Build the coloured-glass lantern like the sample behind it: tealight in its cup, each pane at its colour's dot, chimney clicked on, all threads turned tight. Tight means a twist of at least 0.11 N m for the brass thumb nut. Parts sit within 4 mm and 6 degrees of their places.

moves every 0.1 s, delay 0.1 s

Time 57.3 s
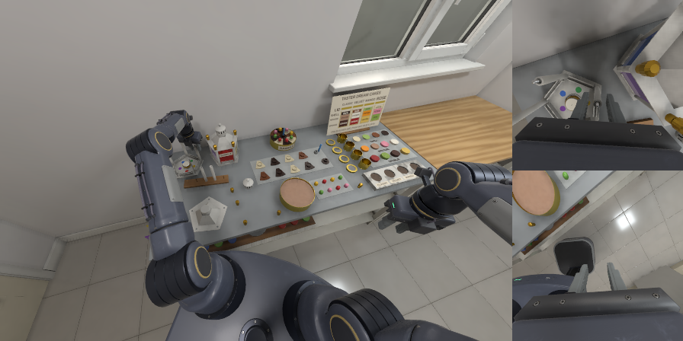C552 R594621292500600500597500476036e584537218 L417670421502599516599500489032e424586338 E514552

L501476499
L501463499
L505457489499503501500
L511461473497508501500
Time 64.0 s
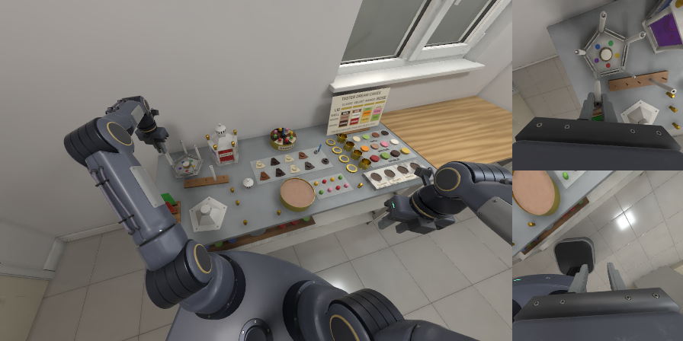C552 R594621292500600500597500476036e584537218 L390647392500600500599500489013e414565320 E514552

L500544499
L500539499
L501530499e494515506
L501521499
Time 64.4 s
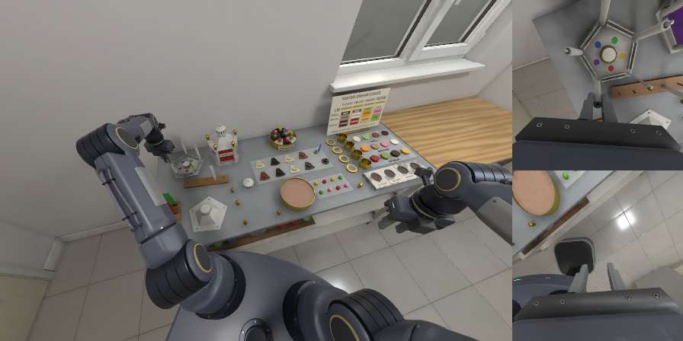C552 R594620292500600500597500476036e584537218 L390664392500600500599500489013e412572324 E514552

L501513499
L500509499
L500505499
hold
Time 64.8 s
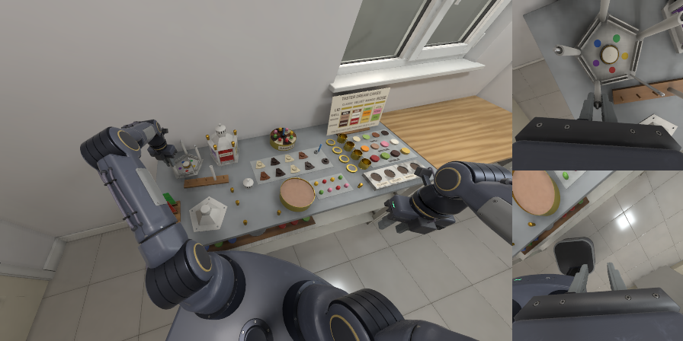C552 R594620292500600500597500476036e584537218 L391670392500600500599500489013e411575325 E514552

hold
L500499499500500501519
hold
hold
hold
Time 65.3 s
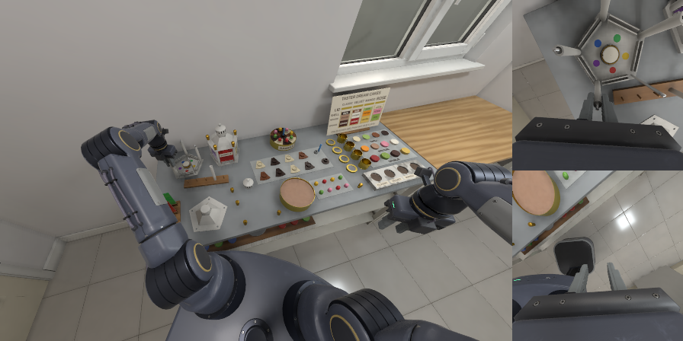C552 R594620292500600500597500476036e584537218 L390670392499600500599500489022e411575325 E514552

hold
hold
L501497499
L501492499
L501483499
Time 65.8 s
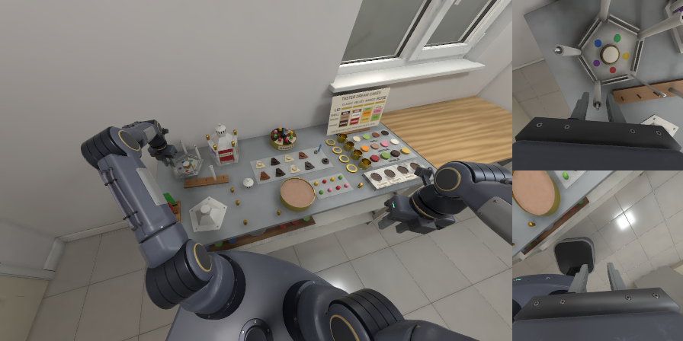C552 R594620292500600500597500476036e584537218 L391670392499600500599501489032e411575325 E514552

L501470499
L504460499500501500500
L519460497500506500500
L537468495500512500500
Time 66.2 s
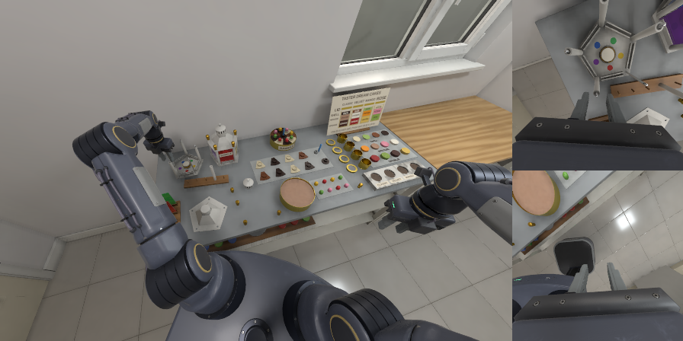C552 R594620292500600500597500476036e584537218 L392657392499600500599501488032e413570323 E514552

L555479492499519500500
L565489491499523500500
L568496491500525500500
L567498491500525500500
